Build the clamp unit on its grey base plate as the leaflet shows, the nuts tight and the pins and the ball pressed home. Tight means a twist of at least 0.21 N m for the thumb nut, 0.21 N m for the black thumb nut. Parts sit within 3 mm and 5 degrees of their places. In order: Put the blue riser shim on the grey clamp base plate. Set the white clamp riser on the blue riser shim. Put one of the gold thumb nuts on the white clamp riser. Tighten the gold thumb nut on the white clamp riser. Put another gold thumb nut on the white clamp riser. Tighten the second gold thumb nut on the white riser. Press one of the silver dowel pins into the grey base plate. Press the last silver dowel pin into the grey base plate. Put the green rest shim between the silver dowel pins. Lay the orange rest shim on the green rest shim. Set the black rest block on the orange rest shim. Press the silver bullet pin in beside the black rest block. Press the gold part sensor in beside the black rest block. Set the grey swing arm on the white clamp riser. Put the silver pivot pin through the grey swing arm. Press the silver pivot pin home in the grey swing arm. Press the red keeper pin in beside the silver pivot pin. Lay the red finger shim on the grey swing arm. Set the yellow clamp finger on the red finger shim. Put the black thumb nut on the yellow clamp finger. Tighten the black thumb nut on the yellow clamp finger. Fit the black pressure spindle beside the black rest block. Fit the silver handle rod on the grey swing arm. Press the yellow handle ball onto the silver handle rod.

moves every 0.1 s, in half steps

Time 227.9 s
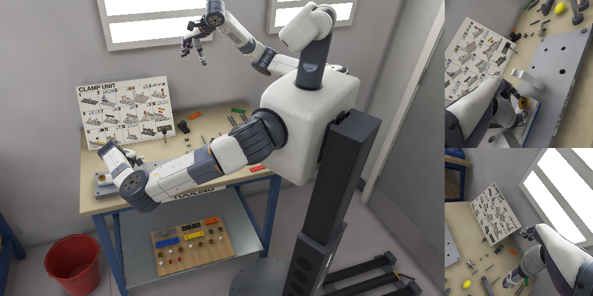C539 R475638562500600500426500567096t515488623i521606624m504606625r487607622l472604602e550645572 L408739504485599506475502403021t516478624i515429625m507456565r490459558l478459552e448672412

Lt499504500m500501507r500501503l501501503
L504500498500502500500t500500501m500500505r500499504l501501506
L510500497500504498500t500498501
L512500497498506498500m500500502r500499503
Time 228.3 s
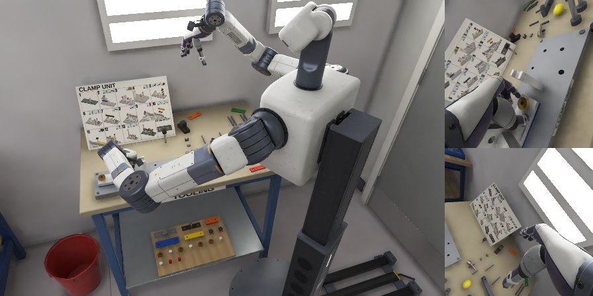C539 R475638562500600500426500567096t515488623i521606624m504606625r487607622l472604602e550645572 L409739504485599506474502404025t515481624i515426625m507457573r490459563l479461558e448672412

L506500499498504498500t500498500r500500502
L502500500
Lr500501501
Lr500501501
Li500500501
hold
